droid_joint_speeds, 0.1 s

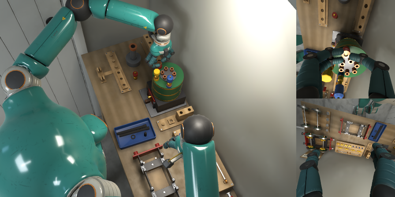R joints 126 98 -73 120 129 -109 -34, 295 -302 405, 1 -1 -100, 0 100 -1, 126, tips 0 -75 146, 12 74 147, -12 74 147. L joints 114 46 -95 77 -69 82 43, 542 117 217, -1 1 -100, 99 -13 -1, 12, tips 0 17 130, 12 -12 131, -12 -12 131. Torso joints 472. Base. Camera 30 -445 1277, 31 38 -87, 80 -61 2

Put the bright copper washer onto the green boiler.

[0.00, 0.00, 0.00, 0.00, 0.00, 0.00, 0.00, 0.00, 0.000, 0.000, 0.000, 0.000, 0.000, 0.000, 0.000, 0.000, 0.000, -0.01, -0.03, 0.00, -0.02, -0.01, -0.01, 0.01, 1.00, 0.000, 0.000, 0.000, 0.000, 0.000, 0.000, 0.000, 0.000, 0.000, 0.000, 0.000, 0.000, 0.00]
